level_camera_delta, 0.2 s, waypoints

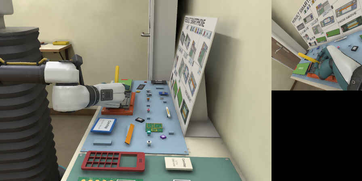R -67 250 729, 5 26 97, 100 -1 -5, 0, tips 18 36 107, 18 57 108, 6 45 62, -10 43 56, -22 41 51. Base. Camera 1132, 0 34 94, 100 0 0

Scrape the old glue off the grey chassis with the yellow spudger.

R499502510501500500500t502523486i507474476m500499501r500500500l501499501 B500500500
